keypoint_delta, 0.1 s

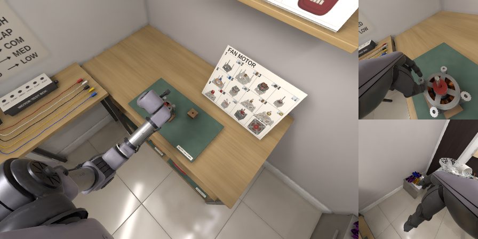R 430 587 -134, 12 94 32, 94 0 -35, 96, tips 15 -12 123, 26 105 124, 5 106 125, -16 106 122, -40 102 103. L -130 731 451, 20 98 9, 69 -8 -72, 9, tips 15 -29 124, 22 -64 125, 5 -43 70, -11 -41 62, -27 -37 56. Base. Head 43 63. Camera 833, 0 89 45, 100 0 0

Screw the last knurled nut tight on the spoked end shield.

R500500500500500501500500501 L510500489487501531481500506t500498500i500500500m500499504r500501503l500500502 B500500500
